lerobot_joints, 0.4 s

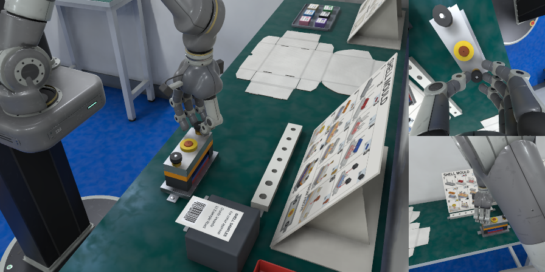R joints -72 28 -67 117 13 71 173, 475 133 116, -8 3 -100, -90 42 8, 22, tips 0 -24 176, 30 18 177, 0 22 179, -30 16 177. Torso joints 667. Camera 870 -524 670, -40 68 -61, 88 47 -5
{"j1.pos": -71.7, "j2.pos": 28.1, "j3.pos": -66.9, "j4.pos": 117.2, "j5.pos": 13.3, "j6.pos": 70.7, "j7.pos": 173.0, "grip.pos": 15, "thumb_x.pos": 0.0, "thumb_y.pos": -23.9, "thumb_z.pos": 175.7, "index_x.pos": 30.3, "index_y.pos": 18.2, "index_z.pos": 177.2, "middle_x.pos": 0.0, "middle_y.pos": 21.8, "middle_z.pos": 178.6, "ring_x.pos": -30.3, "ring_y.pos": 16.0, "ring_z.pos": 176.8, "t1.pos": 667.0}

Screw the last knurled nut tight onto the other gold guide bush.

{"j1.pos": -79.9, "j2.pos": 45.6, "j3.pos": -84.9, "j4.pos": 118.8, "j5.pos": 27.7, "j6.pos": 84.6, "j7.pos": 172.5, "grip.pos": 17, "thumb_x.pos": 0.0, "thumb_y.pos": -26.5, "thumb_z.pos": 175.9, "index_x.pos": 30.3, "index_y.pos": 21.2, "index_z.pos": 177.1, "middle_x.pos": 0.0, "middle_y.pos": 24.0, "middle_z.pos": 178.6, "ring_x.pos": -30.3, "ring_y.pos": 18.6, "ring_z.pos": 177.1, "t1.pos": 667.9}
